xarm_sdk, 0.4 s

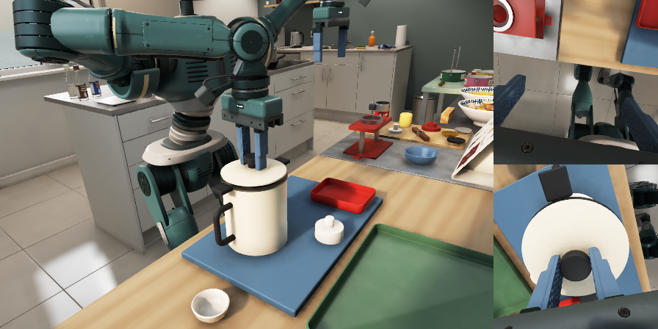R 455 -203 187, -1 -1 -100, -100 6 1, 31. L 341 239 327, 0 0 -100, 0 -100 0, 110. Base. Camera 857 -612 424, -66 64 -39, 71 70 -6
right.set_servo_cartesian([454.5, -203.4, 187.2, 179.6, -0.4, -93.2])
right.set_gripper_position(237)
left.set_servo_cartesian([341.5, 239.1, 326.7, -180.0, 0.0, 0.1])
left.set_gripper_position(850)
base.move(0.0, 0.0, 0.0)

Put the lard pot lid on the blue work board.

right.set_servo_cartesian([437.9, -161.0, 238.6, 179.6, -0.3, -88.7])
right.set_gripper_position(159)
left.set_servo_cartesian([341.2, 239.2, 326.8, -180.0, 0.0, 0.1])
base.move(-0.1, -0.1, 0.0)
